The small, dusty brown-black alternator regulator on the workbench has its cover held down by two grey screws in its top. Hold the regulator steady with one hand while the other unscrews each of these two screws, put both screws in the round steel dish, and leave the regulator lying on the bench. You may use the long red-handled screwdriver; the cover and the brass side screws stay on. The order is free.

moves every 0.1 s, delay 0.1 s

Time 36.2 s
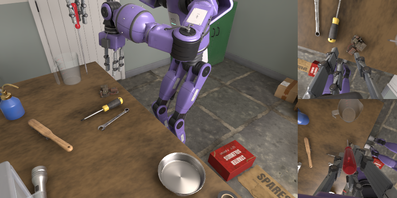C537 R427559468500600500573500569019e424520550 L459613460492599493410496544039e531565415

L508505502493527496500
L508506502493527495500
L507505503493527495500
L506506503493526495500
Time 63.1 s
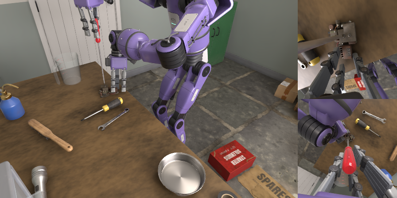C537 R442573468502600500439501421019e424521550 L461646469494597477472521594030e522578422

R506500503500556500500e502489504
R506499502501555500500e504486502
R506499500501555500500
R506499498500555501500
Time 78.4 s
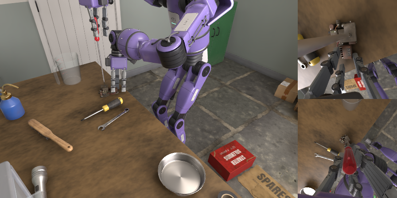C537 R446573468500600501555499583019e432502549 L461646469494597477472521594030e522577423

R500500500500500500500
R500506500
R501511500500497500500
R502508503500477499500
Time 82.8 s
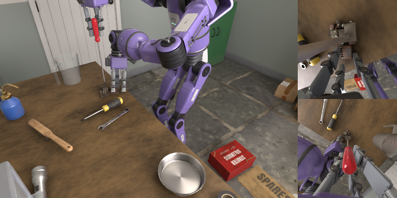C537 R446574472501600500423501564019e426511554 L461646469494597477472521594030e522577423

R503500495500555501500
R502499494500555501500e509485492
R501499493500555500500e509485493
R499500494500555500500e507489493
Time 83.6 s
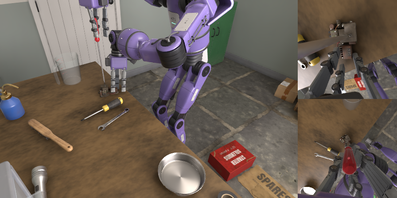C537 R446574468500600500555500583019e432501550 L461646469494597477472521594030e522577423

R500499500500500500500
R500500500
R500505501
R500509502500496500500
R501507503500477500500
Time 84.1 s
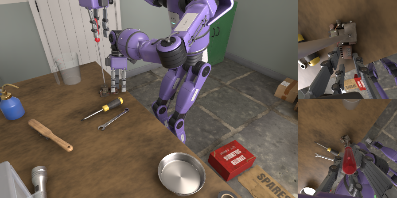C537 R446575468500600500555500583019e432502550 L461646469494597477472521594030e522577423

R502506505500455500500
R501506507500446499500
R499506507501444499500
R498506507501444499500
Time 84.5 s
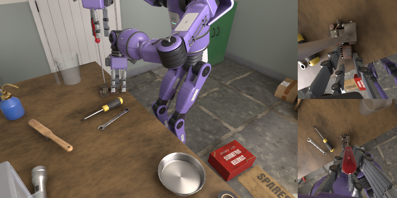C537 R447575469499600499502501600018e429505552 L461646469494597477472520594030e522577423

R497506507501444499500e493512505
R496506506501444499500e494511504
R495506505501444500500
R494506504501444500500
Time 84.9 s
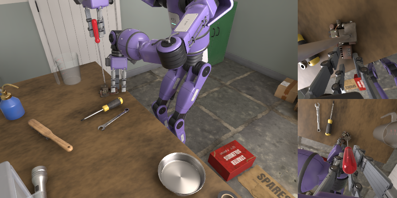C537 R446575472500600499426501567018e426510555 L461646469494597477472520594030e522578422

R493506503501444500500
R493506501501444500500
R494506500501444501500e497511497
R494506498501444501500e498509496
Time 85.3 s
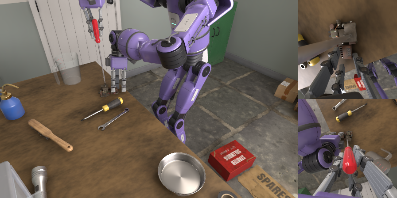C537 R443575473501600499401501488018e424516556 L461646469494597477472520594030e522578422

R494506497501444501500e498510495
R495506496500444501500e498511494
R496506496500444500500e498511494
R497506495500444500500
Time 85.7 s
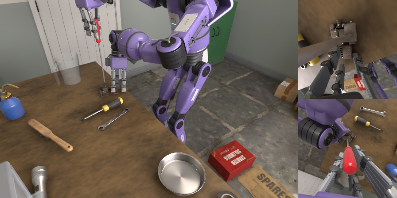C537 R442575472502600500436501423018e423520554 L461646469494597477472520594030e522578422

R498506494500444501500
R500506494500444501500
R501506494500444500500
R502506495500444500500e501507493
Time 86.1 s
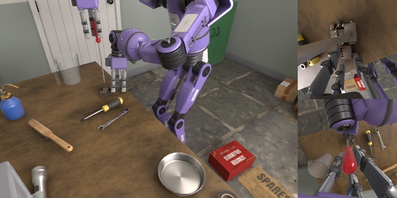C537 R441575469502600501526500403018e423524550 L461646469494597477472520594030e522578422

R503505496500448500500
R502500497500468500500
R500496499500492500500
R498495502500521500500
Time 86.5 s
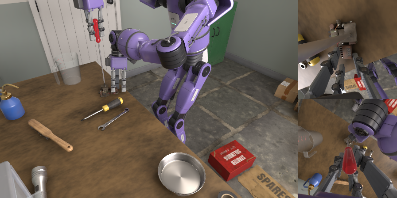C537 R442575467501600502582500443018e423526547 L461646469494597477472521594030e522577422

R497497505500545501500
R497499506500554501500
R498500505500555500500e500490508
R499500506500555499500
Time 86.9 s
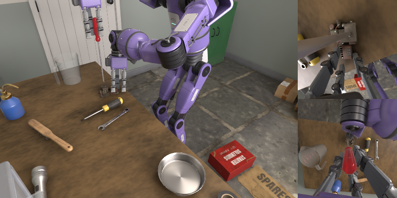C537 R441574469501600501539500408018e423524550 L461646469494597477472521594030e522577422

R501500506500555500500
R502499506501555500500
R503499505501555500500
R504500504500555500500e502489506
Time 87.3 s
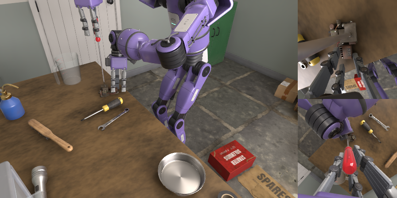C537 R441574471501600500456501410018e423520553 L461646469494597477472521594030e522578422

R505500504500555500500e503487505
R505500503500555500500e503488504
R506501502501555500500e504488501
R506500500501555500500
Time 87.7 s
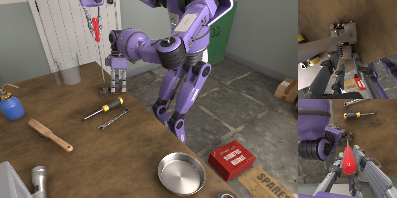C537 R443574473501600500404501474018e424515555 L461646469494597477472521594030e522578422

R506499498500555500500
R506499497500555500500
R505500496500555500500
R504500495500555501500
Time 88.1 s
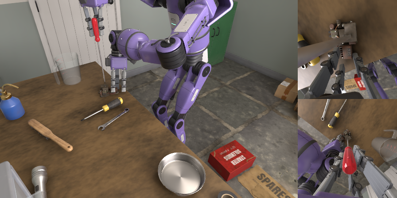C537 R446574472501600500417501556018e426510555 L461646469494597477472521594030e522578422

R503500495500556501500e509484494
R501499494500556500500
R500499494500555500500
R499501495501555500500
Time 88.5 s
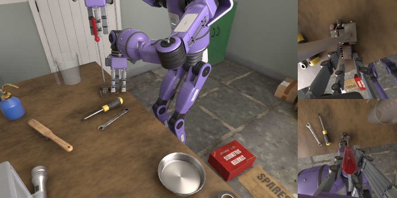C537 R447574470500600500488500599018e430504552 L461646469494597477472521594030e522578422

R498500495500551500500
R499499496500531501500
R500499499500510501500
hold
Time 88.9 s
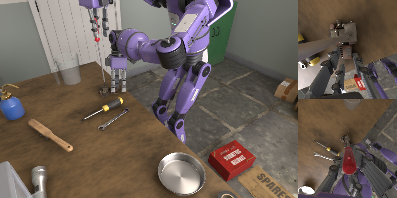C537 R446574468500600501554500584018e432501550 L461646469494597477472521594030e522578422

hold
R500504500
R500508501500497500500
R501506503500477499500
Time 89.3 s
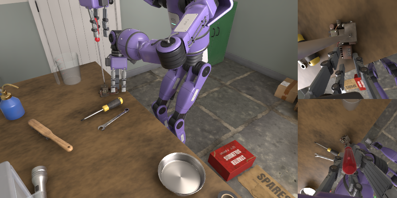C537 R446574468499600500555500583018e432501550 L461646469494597477472521594030e522578422

R501503505500455499500e493509504
R501503506500446499500e493509505
R500503507500444500500
R498503507500444500500
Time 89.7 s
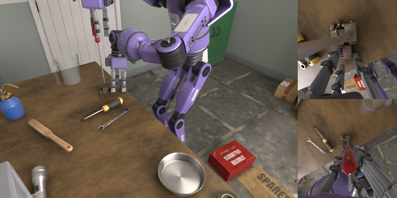C537 R447575470500600500502500600018e430504552 L461646469494597477472521594030e522578422

R496503506501444499500
R495503505501444500500
R495503505501444500500e494512504
R494503504501444500500e495510504
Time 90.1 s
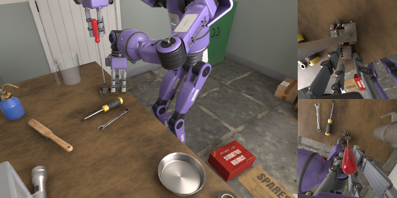C537 R446575472500600499426501567018e426510555 L461646469494597477472521594030e522578422

R494503503501444500500e495512501
R493503501500444500500e495513500
R493503499500444500500e496512499
R494503498500444500500e497511497
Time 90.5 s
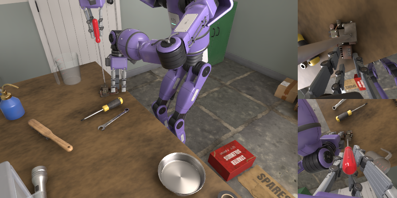C537 R443575473501600499401501488018e424515556 L461646469494597477472521594030e522578422

R495503497500444501500
R495503496500444500500
R496503495500444500500
R497503495500444500500
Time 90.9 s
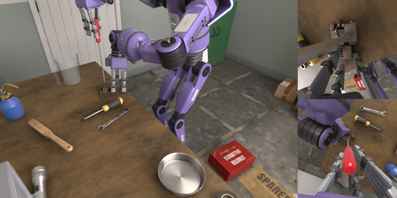C537 R441575471502600500444501417018e423520554 L461646469494597477472521594030e522578422

R499503495500444500500e500507493
R500503494500444500500e500507494
R501503494500444500500e500508492
R502503495500444500500e500508493
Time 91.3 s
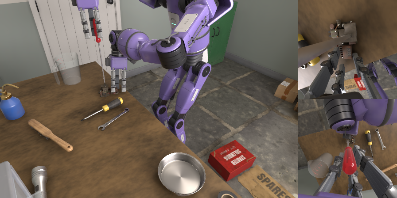C537 R441575469502600501526500403018e423523551 L461646469494597477472521594030e522578422

R503503496500448500500e500508495
R502499498500468500500
R500496500500493500500
R498495502500521500500
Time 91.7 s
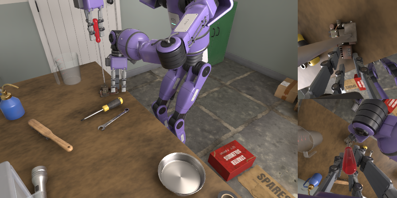C537 R442575467501600501582500443018e423526548 L461646469494597477472521594030e522578422

R497497504500544500500
R497499505500553500500
R498500506501555500500e500491508
R499500506501555500500e501489507
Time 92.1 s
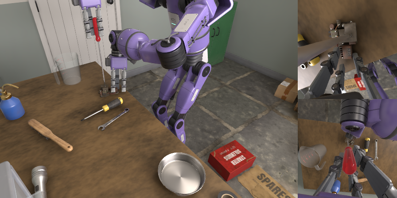C537 R441574469501600500540500408018e423524550 L461646469494597477472521594030e522578422

R500500505501555500500e501490507
R502499506500555500500
R503500506500555501500
R504499505501555500500
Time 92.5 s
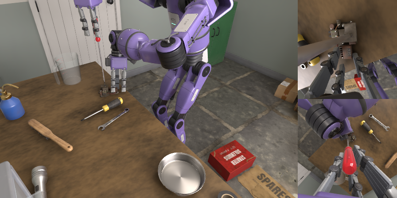C537 R441574471502600500457501410018e423519554 L461646469494597477472521594030e522578422

R505499503501556500500e503488504
R505500502500556500500e504487502
R506500501500555500500e504488502
R506499500500555500500
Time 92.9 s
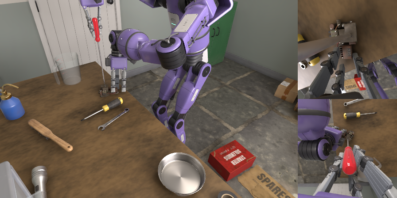C537 R443574473501600500403501474018e424514555 L461646469494597477472521594030e522578422

R506500499501555500500
R506500498501555500500
R505500496500555501500
R504499495500555501500e508485495
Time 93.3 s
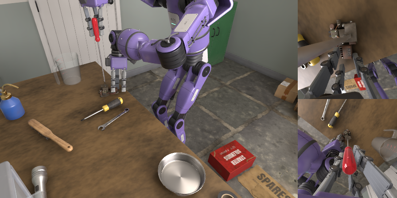C537 R445574473501600500411501546018e426510555 L461646469494597477472521594030e522578422

R503499495500555500500e508486495
R501499494500555500500e507488495
R500500494500555500500e508487494
R499501495500556501500
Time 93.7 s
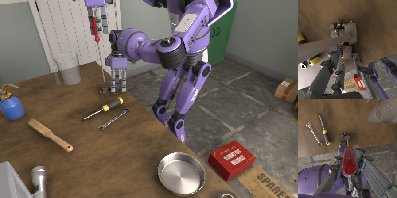C537 R447573471500600500477500597018e430504552 L461646469494597477472521594030e522577422

R499499494500552501500
R499500497500531500500
R499499499500510500500
hold
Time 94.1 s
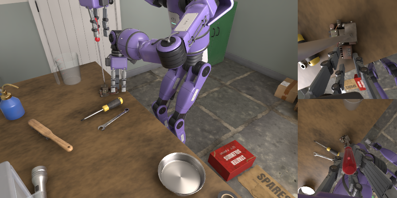C537 R447574468500600501554500584018e433500550 L461646469494597477472521594030e522577423

hold
R501504500
R501508501500496500500
R501506503500477500500
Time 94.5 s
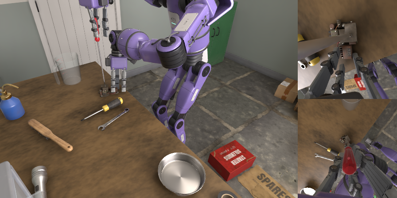C537 R446574468500600501555500583018e433500550 L461646469494597477472521594030e522577423

R501503506500455500500
R500503507500446499500
R499503507501444499500e492512506
R498503506501444500500e493512504
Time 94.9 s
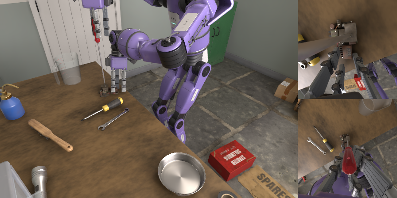C537 R447575470499600500502500600018e430504552 L461646469494597477472521594030e522577423

R498503506501444500500e493511506
R496503506501444500500
R494503505501444500500
R493503504501444500500
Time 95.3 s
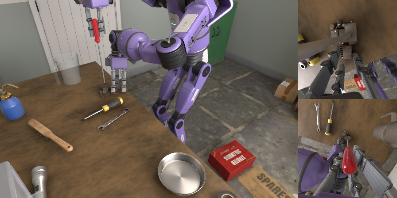C537 R446575472500600499426501567018e427509555 L461646469494597477472520594030e522578422

R493503502501444500500
R494503501501444500500e496511500
R494503500500444500500e497509499
R494503498500444500500e497511497
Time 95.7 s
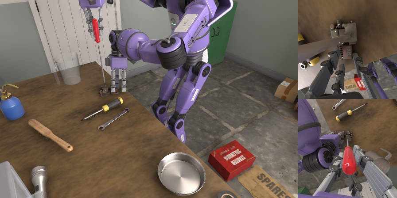C537 R443575473501600499401501488018e424514556 L461646469494597477472521594030e522578422

R494503497500444500500e497512495
R495503496500444500500e498511494
R496503495500444500500e498512493
R497503495500444500500e499510492
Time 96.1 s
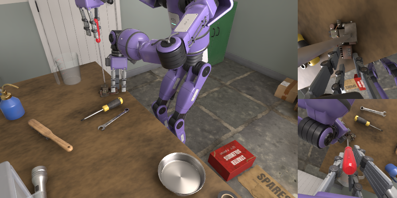C537 R441575472502600500444501417018e423519554 L461646469494597477472520594030e522578422

R499503494500444500500e499510493
R500503494500444500500e500509492
R501503494500444500500e500509492
R503503495500444500500e500509493
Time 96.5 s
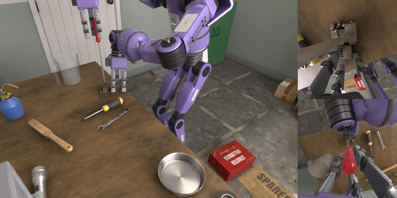C537 R441575469502600501526500404018e423523551 L461646469494597477472521594030e522578422

R503503496500448500500e500508493
R502499498500468500500
R500496500500493500500
R498495501500522500500
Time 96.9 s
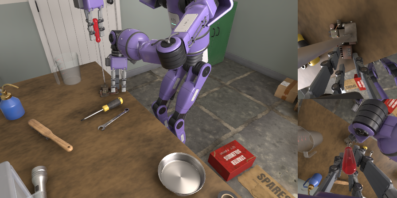C537 R442575467501600502582500443018e423525548 L461646469494597477472521594030e522578422

R497497503500545500500
R497499505500553501500
R497500506500554501500e500490509
R498500507500555500500e501488508
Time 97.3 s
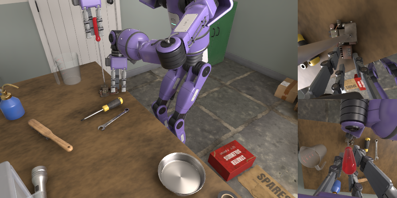C537 R441574469501600501539500408018e423523550 L461646469494597477472521594030e522578422

R501499506500555499500
R502500506501555500500
R503500505501555500500
R504500504500555500500
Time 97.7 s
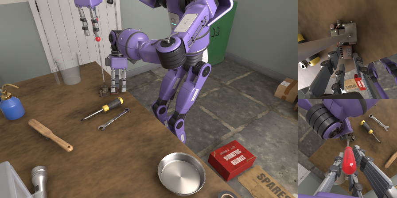C537 R441573471501600500467500406018e423519554 L461646469494597477472521594030e522578422

R505499504500555500500e503487506
R505499503501556500500
R506499501500556500500
R506500500500555500500
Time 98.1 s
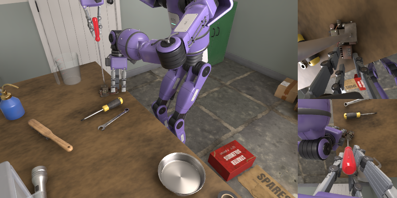C537 R443573473501600500403501474018e425514556 L461646469494597477472521594030e522578422

R506500499500555500500e506486499
R506500498501555500500
R505499496501555500500
R504500495500555500500
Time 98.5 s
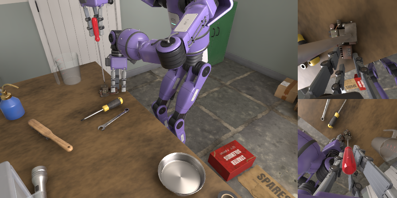C537 R445574473501600500412501547018e427508555 L461646469494597477472521594030e522578422

R503500494500555501500
R501500495500555501500e508487493
R500499494500555501500e509485494
R499499494500555500500e510486493 Le501498500
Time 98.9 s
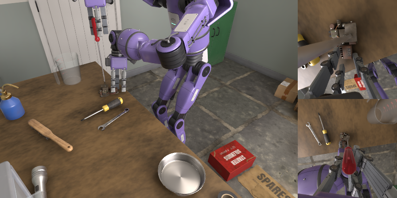C537 R447574470500600500487500599018e430504552 L461646469494597477472521594030e522577422

R499500494500552500500
R498501497500532500500
R499499499500510500500
hold
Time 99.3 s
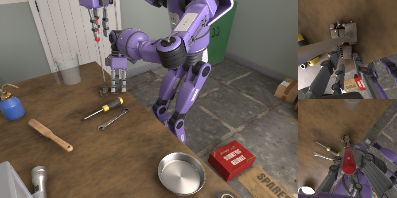C537 R446574468500600501554499584018e433499550 L461646469494597477472521594030e522577423

hold
R500504500500500501500
R500507501500496501500
R501505503500476500500
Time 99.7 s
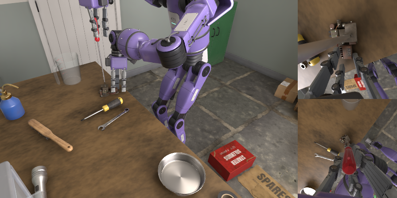C537 R446574468500600501555500583018e433499550 L461646469494597477472521594030e522577423

R502503505500455499500
R501503506500446499500
R500503507500445499500
R498503507500445499500e492511508
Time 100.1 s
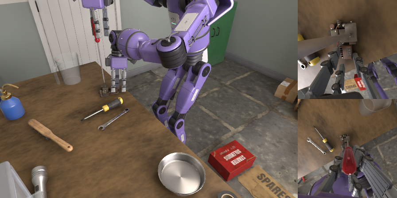C537 R447575469499600500512500599018e430503552 L461646469494597477472521594030e522577423

R497503506501444499500
R496503505501444500500
R495503505500444500500
R494503504500444500500
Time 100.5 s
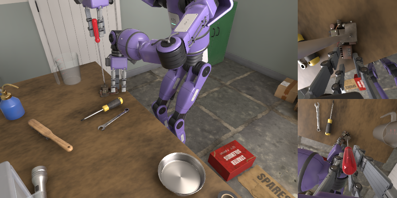C537 R446575472500600499426501567018e427508555 L461646469494597477472520594030e522578422

R493503503501444500500e495512501
R493503501501444500500e496511499
R494503499501444500500e496512498
R494503498500444500500e497511496
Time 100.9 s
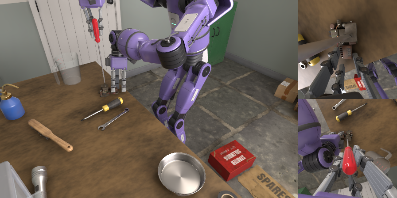C537 R443575473501600499401501488018e424514556 L461646469494597477472521594030e522577422

R494503497500444500500
R495503496500444500500
R496503495500444500500
R498503495500444500500
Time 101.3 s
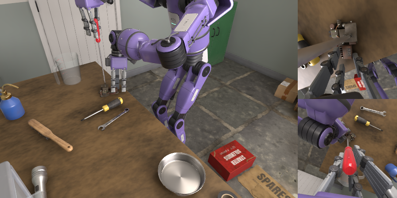C537 R441575472502600500444501417018e423519554 L461646469494597477472521594030e522577422

R499503495500444500500e500507492
R500503494500444500500e500507493
R501503494500444500500e500509492
R503503495500444500500e500509492
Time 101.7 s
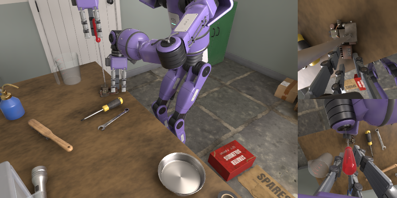C537 R441575469502600501526500404018e423522551 L461646469494597477472521594030e522578422

R503502496500448500500e500508494
R502499498500468500500e501502495
R500495500500493500500
R498495502500522500500
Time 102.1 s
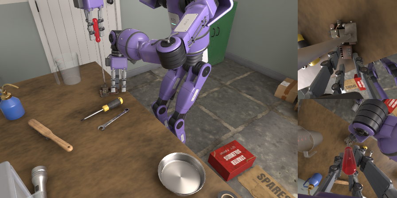C537 R442575467501600501582500443018e423525548 L461646469494597477472521594030e522577422

R497498504500544500500
R497500505501553500500
R497499506501555500500
R499500506500555500500e501488508
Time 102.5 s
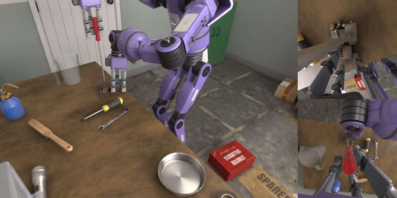C537 R441573469501600501540500408018e423523550 L461646469494597477472521594030e522577422

R501500506500555500500
R502499506501555500500
R503500505501555500500
R504500504500555500500
